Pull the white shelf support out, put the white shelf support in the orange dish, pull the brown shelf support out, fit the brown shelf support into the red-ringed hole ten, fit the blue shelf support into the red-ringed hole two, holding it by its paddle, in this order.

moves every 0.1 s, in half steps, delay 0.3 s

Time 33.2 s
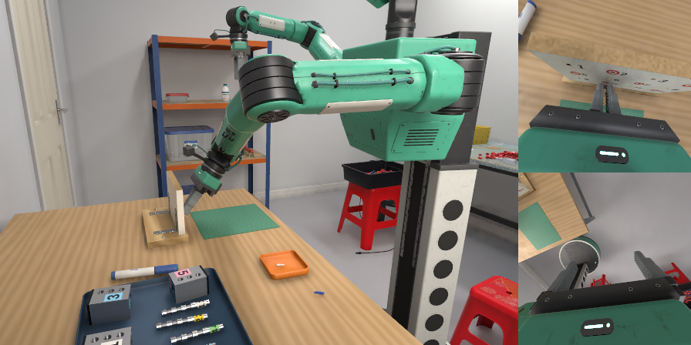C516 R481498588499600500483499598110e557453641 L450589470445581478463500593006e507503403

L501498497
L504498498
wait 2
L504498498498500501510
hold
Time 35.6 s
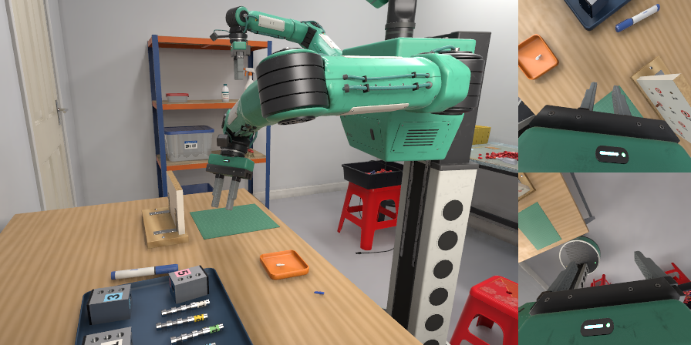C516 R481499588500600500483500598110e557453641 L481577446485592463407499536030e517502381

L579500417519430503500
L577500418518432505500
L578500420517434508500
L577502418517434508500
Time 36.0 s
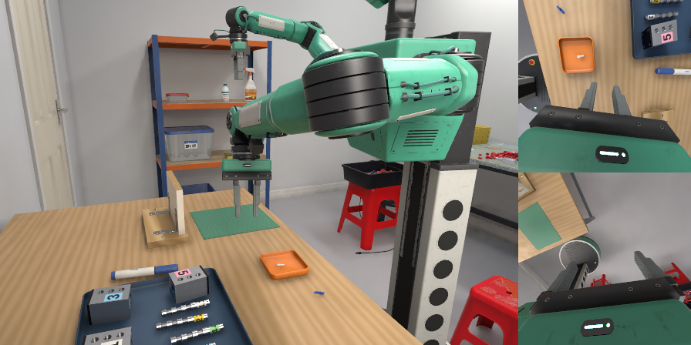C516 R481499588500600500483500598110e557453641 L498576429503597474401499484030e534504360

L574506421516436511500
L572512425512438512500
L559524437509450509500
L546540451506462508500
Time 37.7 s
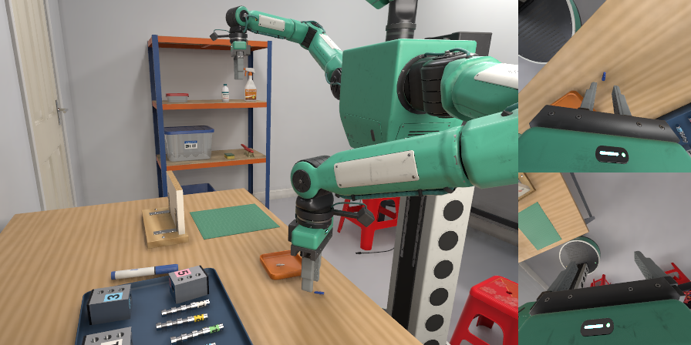C516 R481498588499600501483499598110e557453641 L529596396500600500455500411030e590509334

L504514500
L503510501
L503506501
hold
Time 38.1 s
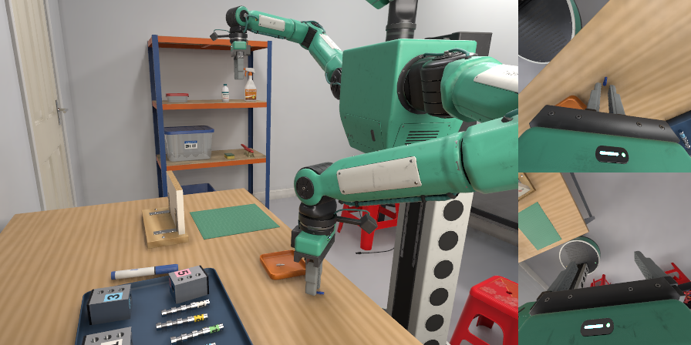C516 R481498588500600501483499598110e557453641 L530600396500600500456500410015e591510334

hold
L502504499
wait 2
L502502499
L500498500
hold
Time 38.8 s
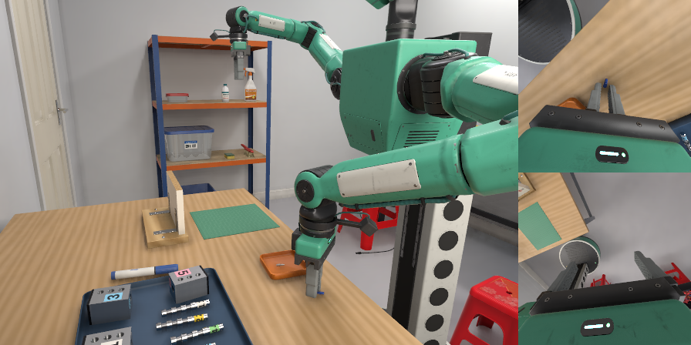C516 R481498588500600501483499598110e557453641 L530601396500600500456500410015e590511334

hold
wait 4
L503498501500500500496
hold
L503500501500500500496
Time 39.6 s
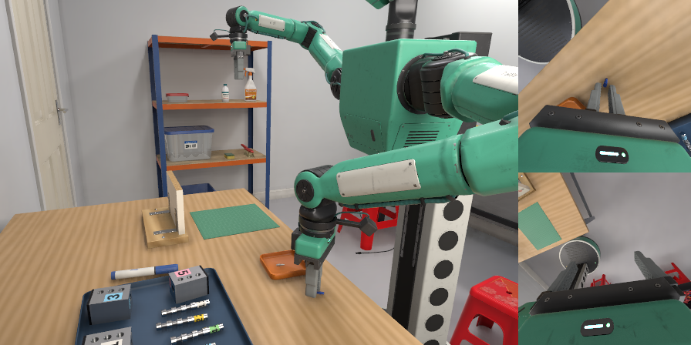C516 R481498588500600501483499598110e557453641 L530601396500600500456500410015e590511334

L502500499
L502500499500500500497
hold
hold
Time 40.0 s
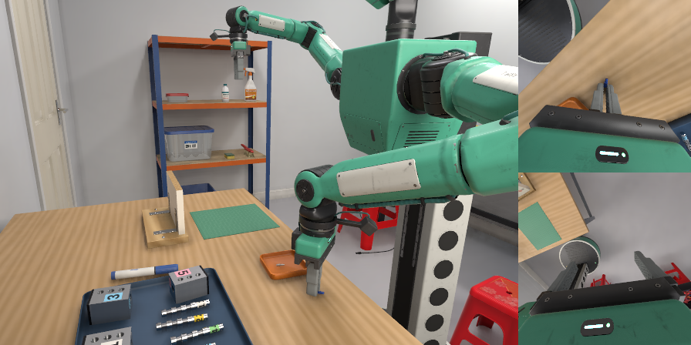C516 R481498588500600501483499598110e557453641 L530601397500600500456500410007e590511334

hold
hold
hold
L501500502
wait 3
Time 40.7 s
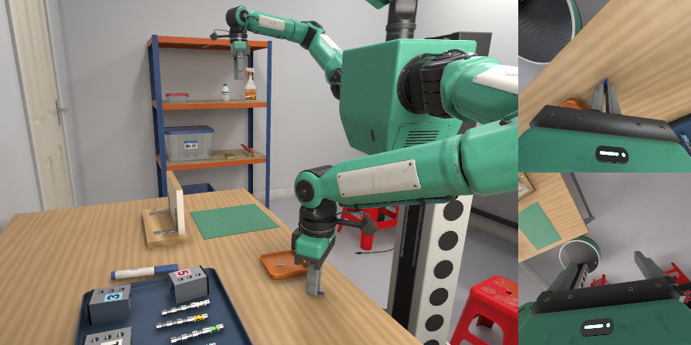C516 R481498588500600501483499598110e557453641 L530601396500600500456500410006e590511334

L500486500
L500472500
L502468499
L504472500
L503482501
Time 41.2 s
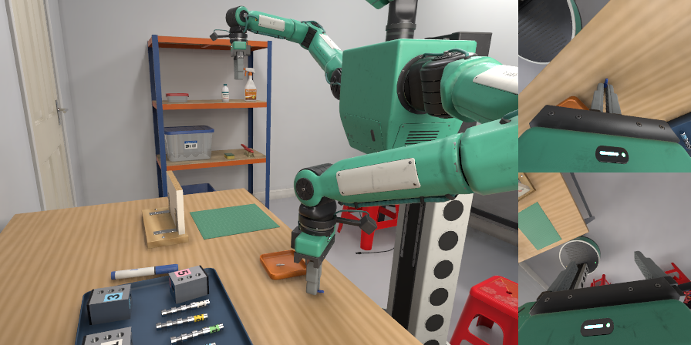C516 R481498588500600501483499598110e557453641 L530599397500600500456500410006e590511334

hold
hold
L500486500
L501466502
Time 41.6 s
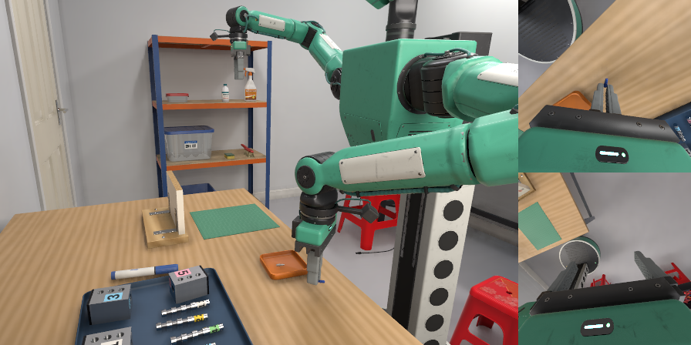C516 R481498588500600501483499598110e557453641 L530594397500600500456500410006e592509334

L495440509500506500500
L485424520501516502500
L469428538501530502500e452484506
L453444556501544502500
L438464571503558503500
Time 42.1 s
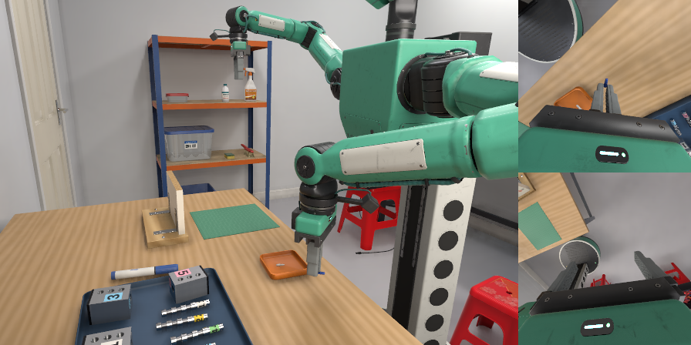C516 R481498588500600501483499598110e557453641 L530588397500600500454500411006e593508334

L433482580503564503500
L430490584503566503500
L428492584504568505500e388500543
L427494583506568504500e395500549
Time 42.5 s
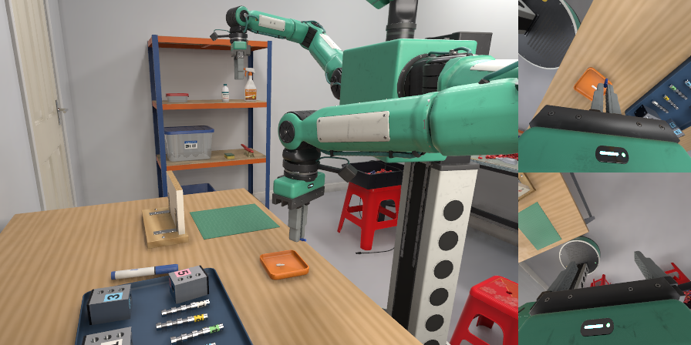C516 R481498588500600501483499598110e557453641 L520576408498600502430500429006e579506336

L429494582505568502500e401502553
L429494582505570502500e402500561
L429492582507570501500
L428492580506570499500
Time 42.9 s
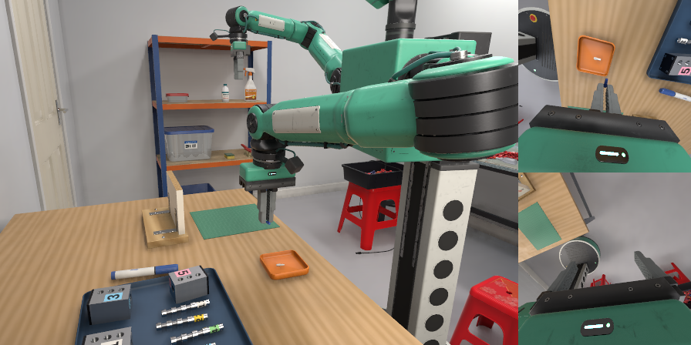C516 R481498588500600501483499598110e557453641 L505575425498600505405500470006e556506345

L428492580504570500500
L429494577504570500500
L429494577506568499500
L428494575506568499500
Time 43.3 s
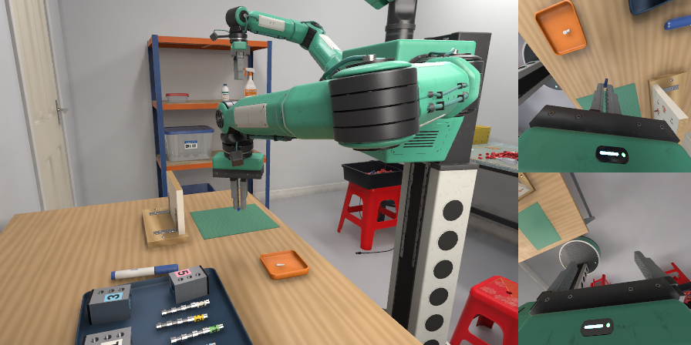C516 R481498588500600501483499598110e557453641 L490574442503600509402501520006e536506358

L429494573504568498500
L433494567504564498500
L441494559504556498500
L452494539502540499500
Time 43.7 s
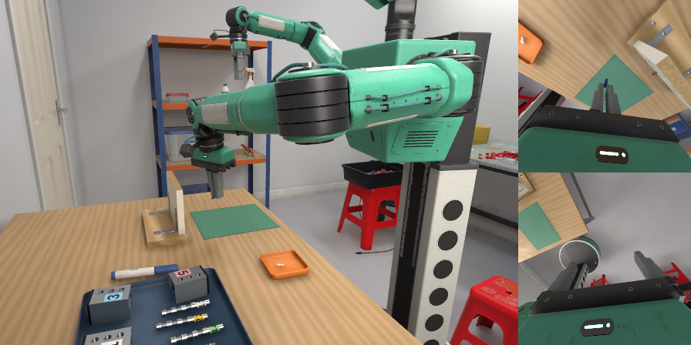C516 R481498588500600501483499598110e557453641 L474573459509599510424501565006e521508376

L461496520501526502500
L467496504501516502500
L472496497501508502500
L481498495500504500500
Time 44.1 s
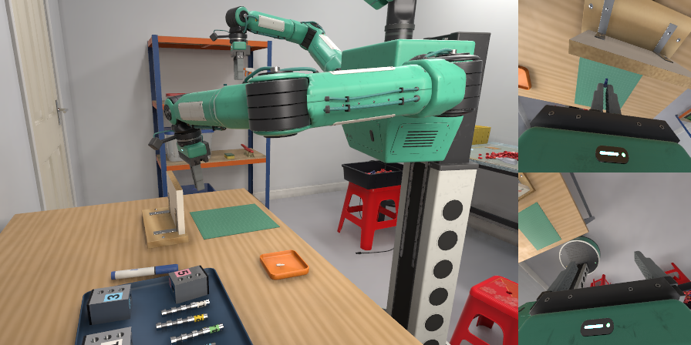C516 R481499588500600501483499598110e557453641 L461572471515599507455501589006e511508394

L489498496
hold
hold
hold
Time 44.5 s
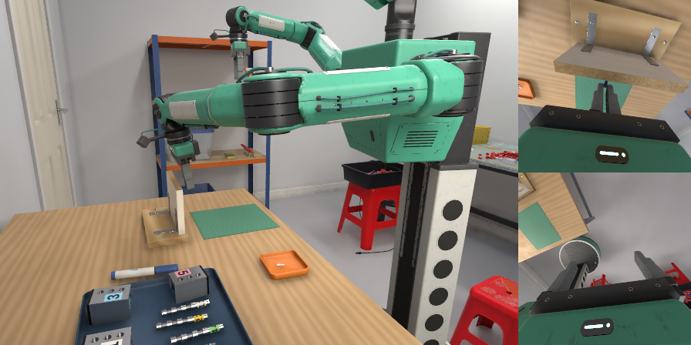C516 R481498588499600501483499598110e557453641 L455572472516599506462500593006e509508399

hold
hold
L503498497
hold
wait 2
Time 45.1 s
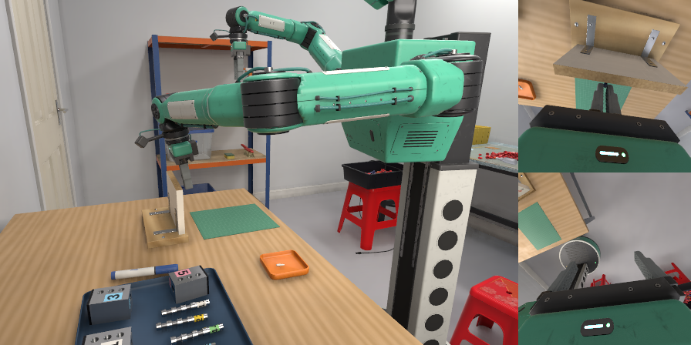C516 R481498588500600501483499598110e557453641 L454572472516599506462500593006e508508400

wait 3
L501498497
L498498496
L494498496
L493498494
L493498494
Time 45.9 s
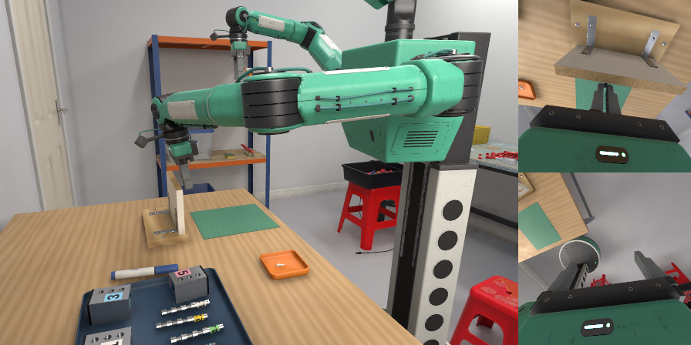C516 R481498588500600501483499598110e557453641 L454572471516599506462500593006e509508399

L493498494
hold
hold
hold
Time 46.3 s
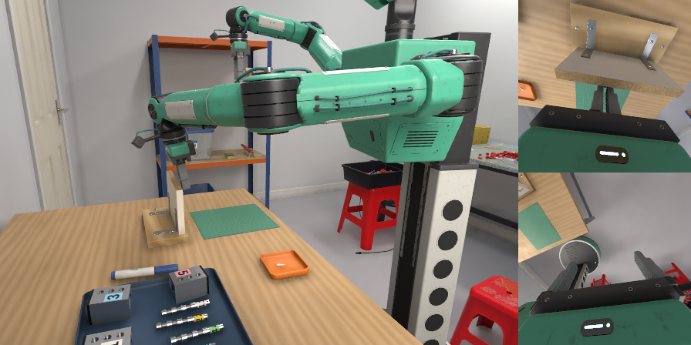C516 R481498588499600500483499598110e557453641 L452572471516599506462500593006e508508400

hold
L498498495501502497500
L495498493502504495500
L493500494499502503500
L493500494495500513500
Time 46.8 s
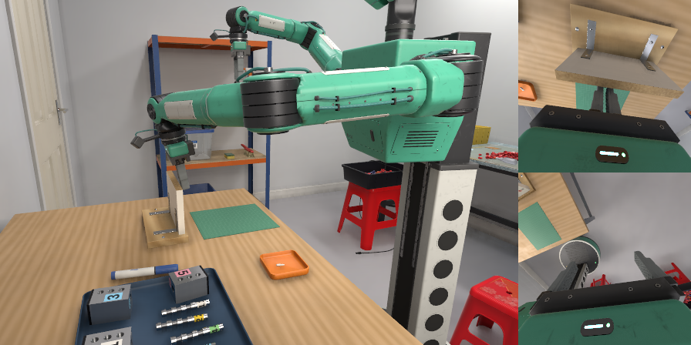C516 R481498588500600501483499598110e557453641 L452572471516598506462500593006e508509400

L493498494497500508500
L493498494501500497500
L496498495
L496498495501500502500
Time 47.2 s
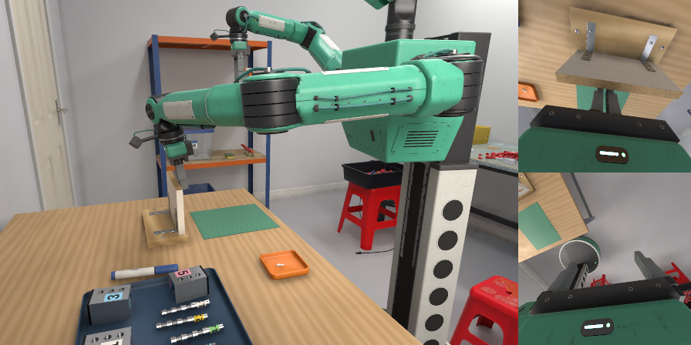C516 R481498588499600501483499598110e557453641 L452572470515599505464501593006e508508401

hold
hold
L498498496
L502498499
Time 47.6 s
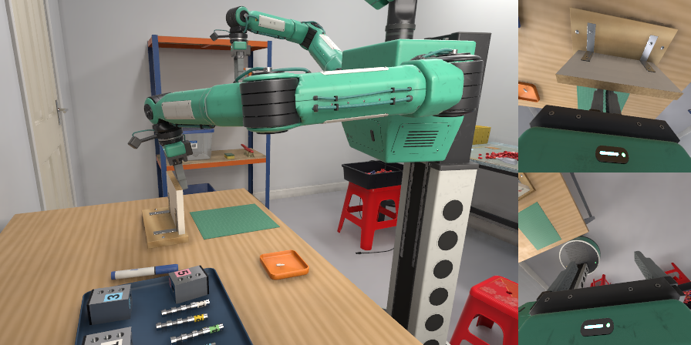C516 R481498588499600500483499598110e557453641 L451572470517598505464501593006e508509402

hold
hold
hold
L504498498499500503510
hold
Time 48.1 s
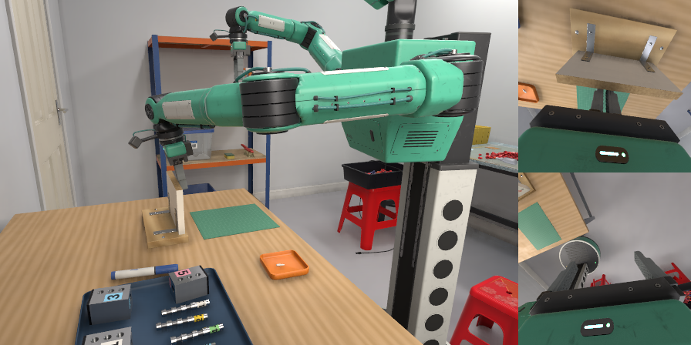C516 R481499588500600501483499598110e557453641 L451572470516598506464501593006e508508401

L504498498500500500500
L501498497
hold
hold
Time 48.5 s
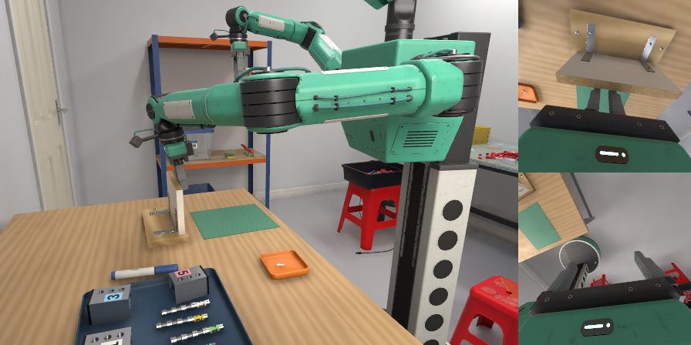C516 R481499588500600501483499598110e557453641 L451572470515599505464501593016e508508401

hold
L514498502
L527496508e503494492
L543488514499500503500
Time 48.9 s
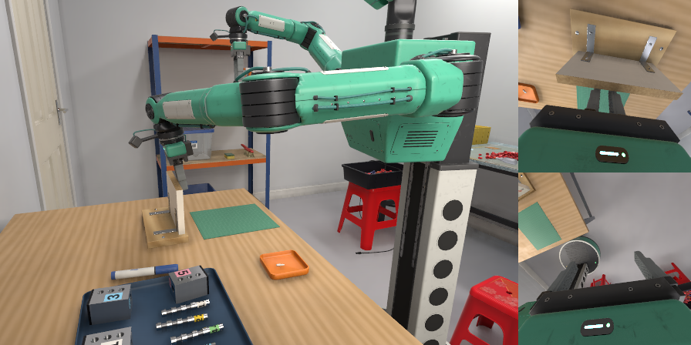C516 R481499588500600501483499598110e557453641 L451572470516599505464501593016e508508401

L553476520499498507540
L559460524497498512540
L557448521494498516540
L549448518494498516540
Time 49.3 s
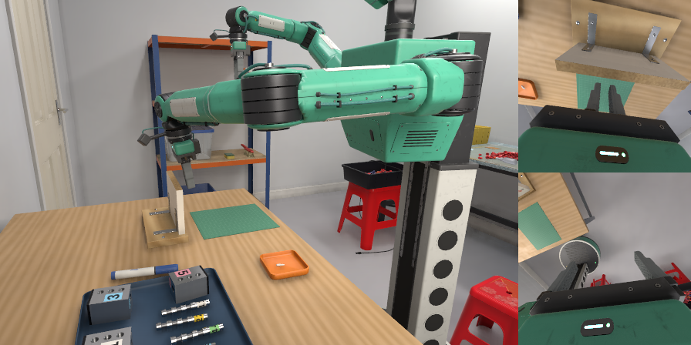C516 R481498588500600501483499598110e557453641 L457571472514599505464501593016e509507399

L539458513496498511540
L527470508499500507523
L518482505498500505500
L512490501
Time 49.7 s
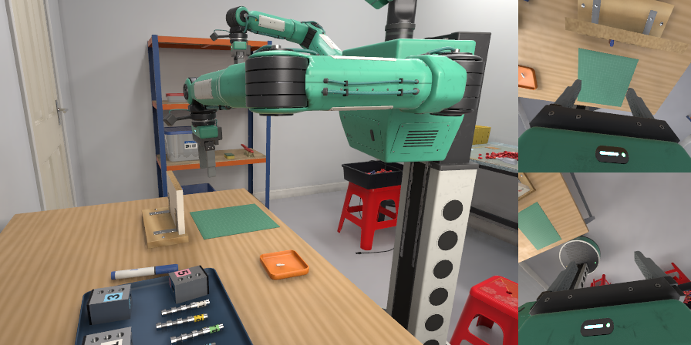C516 R481498588500600500483499598110e557453641 L468561477503600501462500593097e510500394

L507494501
L504496500
hold
hold
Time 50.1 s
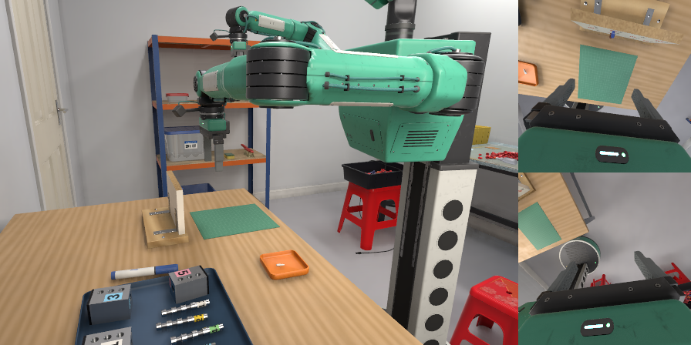C516 R481499588500600501483499598110e557453641 L471558478500600500462500593110e511497394

hold
hold
hold
hold
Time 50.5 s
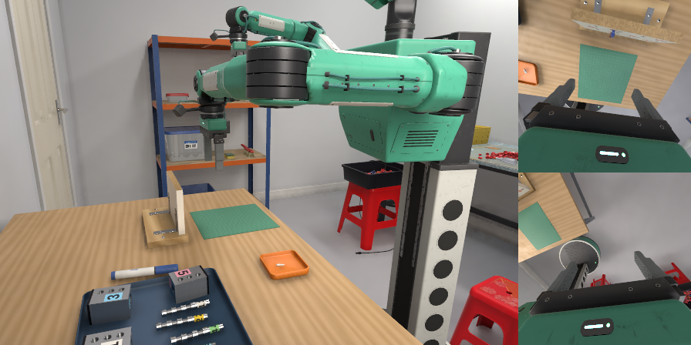C516 R481498588500600501483499598110e557453641 L471558478500600500462500593110e511497394

hold
hold
hold
hold
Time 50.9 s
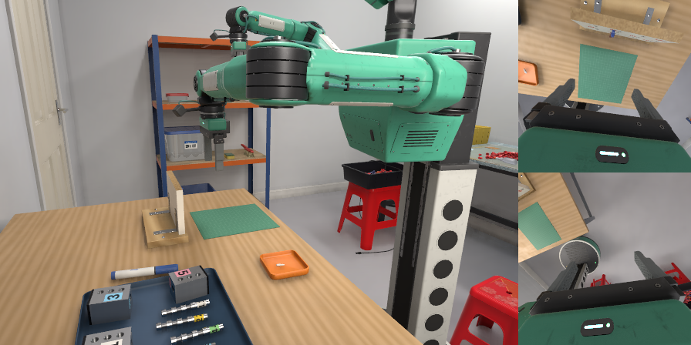C516 R481498588500600501483499598110e557453641 L471558478500600500462500593110e511497394

done
